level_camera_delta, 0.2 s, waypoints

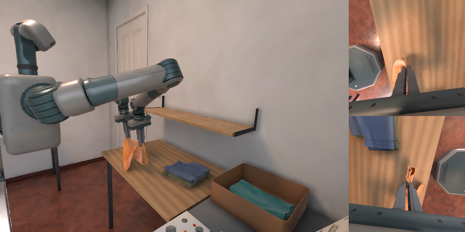R -187 374 996, 6 99 16, -76 15 -64, 7. L -308 374 1141, 13 99 7, 76 -14 64, 4. Base. Camera 564, 1 19 98, 100 -4 0

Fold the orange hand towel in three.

R510525513496500505499 L511525513495500503500 B500500500
